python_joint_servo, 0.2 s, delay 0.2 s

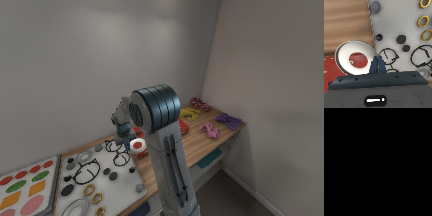R joints -2 15 7 114 -2 51 11, 484 59 164, -1 0 -100, 0 100 0, 2. Torso joints 535. Base. Camera 1 104 711, 74 -44 -51, -51 -86 0
arm.servo_j([-0.034, 0.270, 0.122, 1.997, -0.042, 0.886, 0.183])
arm.gripper.move(0.002)
torso.move(0.535)
base.move(0.000, 0.000, 0.000)

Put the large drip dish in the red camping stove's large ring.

arm.servo_j([0.089, 0.414, 0.074, 1.788, -0.044, 0.947, 0.011])
arm.gripper.move(0.000)
